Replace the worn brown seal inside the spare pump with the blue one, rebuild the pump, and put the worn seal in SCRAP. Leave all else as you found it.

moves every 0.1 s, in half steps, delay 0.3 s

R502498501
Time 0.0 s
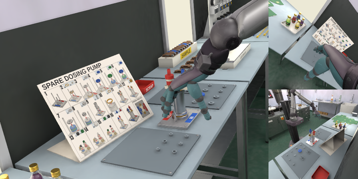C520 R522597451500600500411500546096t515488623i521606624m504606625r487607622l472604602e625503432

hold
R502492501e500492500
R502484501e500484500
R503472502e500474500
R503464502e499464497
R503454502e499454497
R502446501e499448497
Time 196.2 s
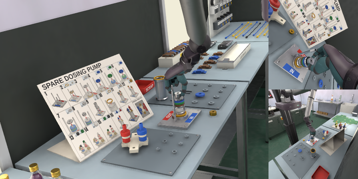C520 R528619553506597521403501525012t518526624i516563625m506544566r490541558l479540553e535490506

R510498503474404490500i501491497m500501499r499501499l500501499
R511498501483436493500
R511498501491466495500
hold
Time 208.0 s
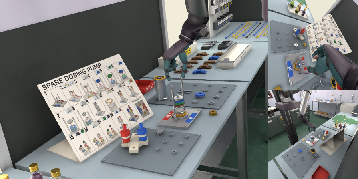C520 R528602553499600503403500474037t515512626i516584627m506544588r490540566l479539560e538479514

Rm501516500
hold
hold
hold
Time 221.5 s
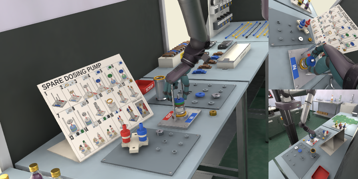C520 R528625553499600503403499474037t514520624i524572626m506572625r490540563l479539557e536499520

Rt501506499i500497499m500497499r500500499
Rt500499500i500499500m500499500r500500502l500500501
Rt500498500i500502500m500502500r500500502
Rt500496500i500504500m500505500
Ri500504500
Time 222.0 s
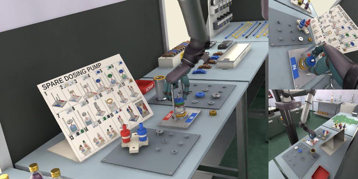C520 R528625553499600503403499474037t514519624i524572625m506572625r490540560l479540555e536500520

Rt500498500
Rt501500500i500503500r500500502l500500502
Ri499502500m500501500
Rr500500502
R502502501r500500502l500500502
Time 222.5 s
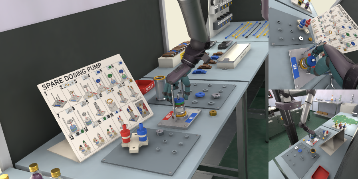C520 R529625553499600503403500474046t515516624i524578626m506577625r490540564l479539558e536500520

Rt500511500i500488499m500489500
Rt500504500i500497500m500499500
Rt500503500i500496500m500497500
Rt501503499
Rt501508499i500495499m500496499r500500498l500500498
Rt501512498i499494499m500494499r500500497l501500497
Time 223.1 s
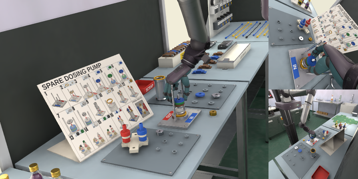C520 R529626553499600503403500474040t515519624i524574626m506574625r490540566l479539559e536500520

hold
Rt501512498i499493499r500500497l501501497
Rr500500497
Rl500500498
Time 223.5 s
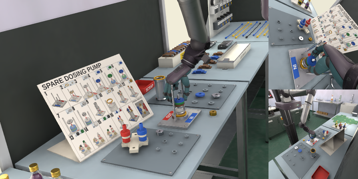C520 R529626553499600503403500474037t515521624i523573626m506572625r491540563l479539557e536500520

Rr500500497l500500498
hold
Rr499501497l500501498
hold
hold
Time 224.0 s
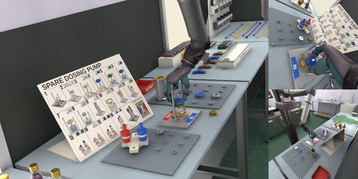C520 R529626553499600503403500474037t515520624i524572626m506572625r491540560l479540554e536500520

R503490499t500512498r500501499l500501499
R503476499
R502454501
R502434501m500494498r500502499
R502416501e503430479
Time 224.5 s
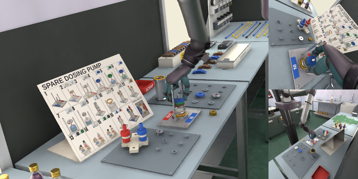C520 R529625553499600503403500474037t515521624i524572626m506572625r490541557l478541552e536499520

R504406500
R511404504500502500500
R525410513500506500500
R554436534500512500500
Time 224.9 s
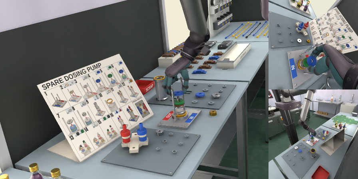C520 R528617553499600503403499474037t514520624i524572626m506572625r490543556l478542551e536492518

R583462552500520500500t501508499i500496499m500497499e515482544
R604486568500526500500e513508564
R615498574500530500500e518524580
R615518574498532499500e518540587
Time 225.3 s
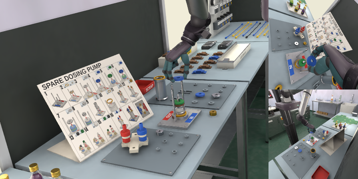C520 R533602556499600503402500478037t514520624i524572626m506572625r490543556l478542551e539479519

R610540569500536500500
R595570559500538500500
R577594547500538500500
R559606534500536500500
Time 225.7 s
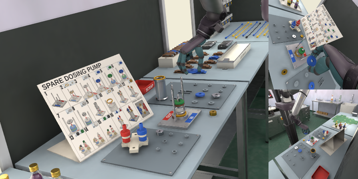C520 R551602568499600503400500494037t515520624i524572625m506572625r490543556l478542551e541485532

R543604526500532500500
R532586517500526500500t502511498i499495499m500495499e519578533
R523564512500520500500t502512498i499494499
R515538506
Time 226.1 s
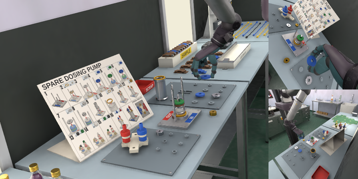C520 R562614575500600503401500513037t515520624i524572625m506572625r490543556l478542551e544495542

R508518502t501512498
hold
hold
hold
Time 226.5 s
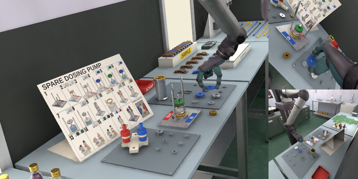C520 R566627577500600502403500526037t516520624i524572625m507572625r490543556l478542551e547506547

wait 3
R501498498
hold
hold
R500522500
R499546502
R501564503
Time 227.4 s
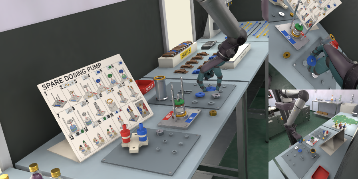C520 R566627577500600503403500526037t516520624i524572625m507572625r490543556l478542551e547506547

R501566503
R502554501
R500540500
R501528498t500512498
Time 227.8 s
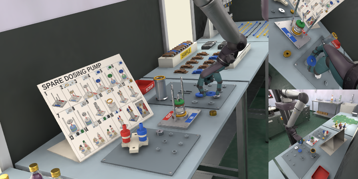C520 R566636578500600502403500526037t516520624i524572625m507572625r490543556l478542551e549513548

R503520499
R503512499
hold
hold
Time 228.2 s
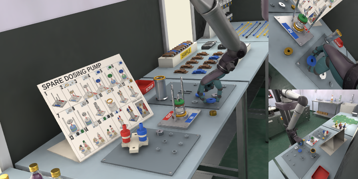C520 R566641578500600502403500526037t515521624i524572625m507572625r490543556l478542551e550518549

hold
Rt500509498i499495499m500496499
Rt500503500i500498500m500499500
Rt500499500i500501500m500501500
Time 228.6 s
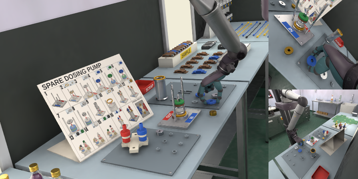C520 R566642578500600503403500526037t515520624i524572625m507572625r490543556l478542551e551518549

Rt500497500i500503500m500503500
Rt500495500i500505500m500505500
Rt500493500i500507500m500507500r500498504l500499501
Rt500496500i500505500r500499504l501498505
Rr500498507l500499504
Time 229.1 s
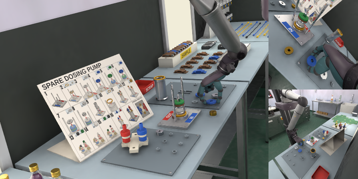C520 R566642578500600503403500526043t515517624i524576626m507575625r490543556l478542551e551518549

Rl500499502
Rr500500503l500500502
R500496500r500500502
R500488500r500500502
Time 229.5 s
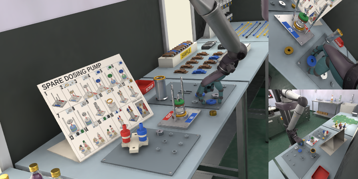C520 R566642578500600503403500526053t515513624i524580626m507581625r490540563l478540555e551518549

R501478498l500500502e490488490
R501460498r500500502e486474488
R497444496500496500500r500500501e483458486
R492424493500492500500l501500501
